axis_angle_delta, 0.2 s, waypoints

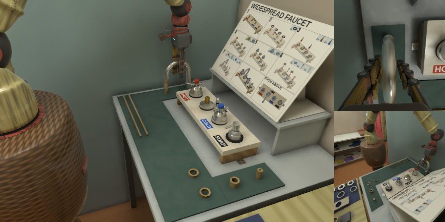R 556 470 101, 0 0 -100, 24 -97 0, 34. Camera 398 -597 599, 8 83 -55, 100 -10 -1

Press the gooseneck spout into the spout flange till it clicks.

position: -0.1 0.0 -0.1; rotation: -0.92 -0.30 0.24 0.2; gripper: 0.9
